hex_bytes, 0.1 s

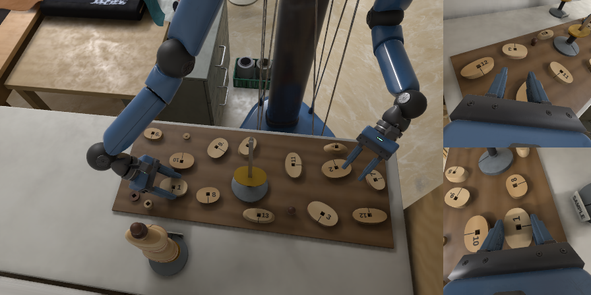R -200 859 343, 72 68 -12, -16 0 -99, 55. L 315 811 355, -60 55 -59, -69 2 72, 41. Base. Camera 891, -6 88 48, 100 6 0

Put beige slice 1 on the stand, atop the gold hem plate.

8818197C37F27EB727848800800800800800800909800800800
